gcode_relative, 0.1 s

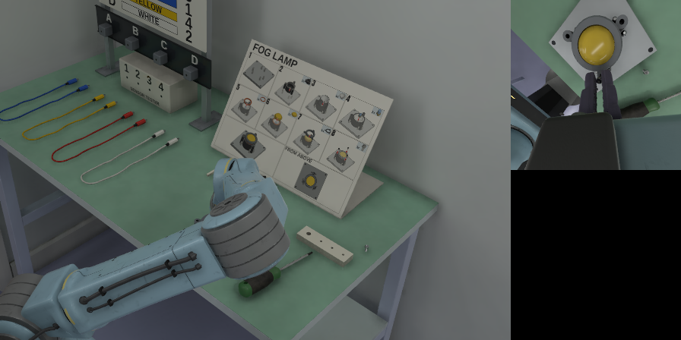R 502 7 886, 16 38 -91, 87 -50 -5, 8. Base. Camera -241 -696 1807, 62 51 -60, 66 -75 5

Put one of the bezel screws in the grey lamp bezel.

G91 G1 X0.5 Y-1.4 Z-2.6 A-0.2 B-0.5 C0.0 S0.0
